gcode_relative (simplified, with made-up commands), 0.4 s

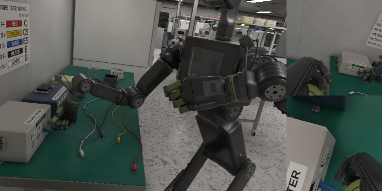R 622 -249 52, 72 31 -62, -36 -60 -72, 11, tips 17 28 107, 17 66 108, 7 43 74, -10 41 63, -22 39 58. L 420 204 334, -11 -81 -58, -98 19 -8, 14, tips 17 -27 107, 18 -67 108, 6 -44 74, -10 -40 66, -21 -39 60. Base. Camera 831 623 512, -56 -77 -31, -83 55 13

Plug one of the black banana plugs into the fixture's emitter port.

T1 G91 G1 X-25.7 Y1.7 Z25.6 A-3.1 B1.0 C-0.8 S13.5
T1 M100 (thumb) 0.0 -2.1 0.0
T1 M100 (index) 0.0 1.1 0.0
T1 M100 (ring) 0.0 -0.1 1.4
T1 M100 (little) 0.5 0.0 1.1
T2 G91 G1 X0.0 Y0.0 Z0.0 A0.0 B0.0 C0.0 S13.9
